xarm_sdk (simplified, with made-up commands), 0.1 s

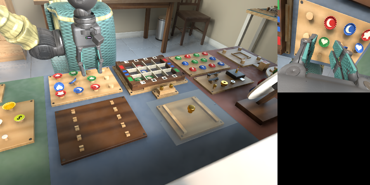R 490 -64 60, 0 1 -100, 0 -100 -1, 43. Camera 1049 -156 381, -70 37 -61, 41 91 7
arm.set_servo_cartesian([489.8, -64.3, 60.4, -179.7, 0.0, 0.1])
arm.set_gripper_position(327)

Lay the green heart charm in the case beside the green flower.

arm.set_servo_cartesian([489.9, -64.6, 56.2, -179.9, 0.0, 0.1])
